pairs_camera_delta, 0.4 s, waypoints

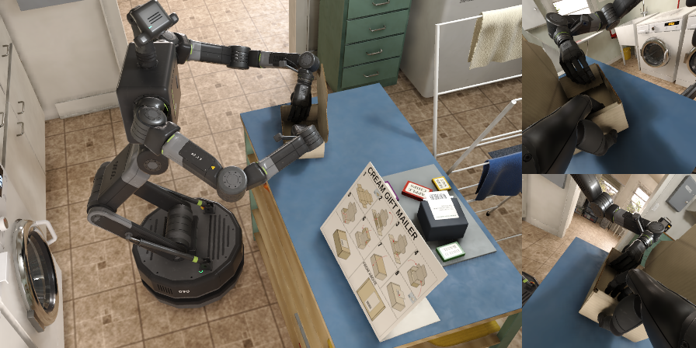R 125 -102 1950, -9 53 84, -3 -85 53, 37, tips 15 23 124, 21 74 125, 4 76 125, -13 75 122, -28 74 109. L 118 -230 2108, -28 72 64, 0 -67 75, 9, tips 17 -38 121, 21 -62 125, 4 -63 124, -12 -65 121, -29 -65 109. Base. Camera 1412, -4 -68 -73

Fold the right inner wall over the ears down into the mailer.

R: position x=+2 y=+6 z=+1 rotation rx=-10.1 ry=-3.5 rz=+1.9 grip=-11 thumb thumb_x=+0 thumb_y=+7 thumb_z=-1 index index_x=+0 index_y=-6 index_z=-1 middle middle_x=+0 middle_y=-6 middle_z=-1 ring ring_x=+0 ring_y=-2 ring_z=+0 little little_x=+0 little_y=-5 little_z=+0 | L: position x=-2 y=+4 z=+8 rotation rx=-0.2 ry=-2.3 rz=+1.0 grip=-2 thumb thumb_x=+0 thumb_y=-2 thumb_z=+0 index index_x=+0 index_y=+0 index_z=+0 middle middle_x=+0 middle_y=+0 middle_z=+0 ring ring_x=+0 ring_y=+0 ring_z=+0 little little_x=+1 little_y=+0 little_z=+0
